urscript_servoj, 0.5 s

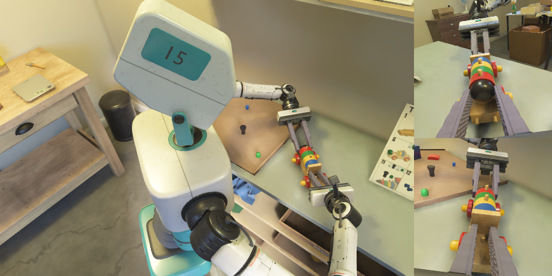R joints 51 47 -70 101 -69 31 -54, 492 -14 54, 23 87 -43, 97 -26 0, 20. L joints 64 36 -76 50 -34 83 -103, 523 119 58, -19 -92 -34, -98 21 0, 40. Torso joints 314. Base. Camera -5 -581 987, 15 69 -70, 94 -32 -12
servoj([0.8825, 0.8256, -1.2233, 1.7583, -1.2117, 0.5455, -0.9501]) # right
rq_move(215) # right
servoj([1.1195, 0.6260, -1.3335, 0.8797, -0.5915, 1.4519, -1.8022]) # left
rq_move(176) # left
set_torso([0.314])
set_base([0.000, 0.000, 0.0000])

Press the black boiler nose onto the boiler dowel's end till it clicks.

servoj([0.8836, 0.8206, -1.2251, 1.7576, -1.2138, 0.5422, -0.9466]) # right
servoj([1.1067, 0.6185, -1.3317, 0.9505, -0.5977, 1.3859, -1.7701]) # left
rq_move(195) # left
set_base([0.000, 0.000, -0.0001])
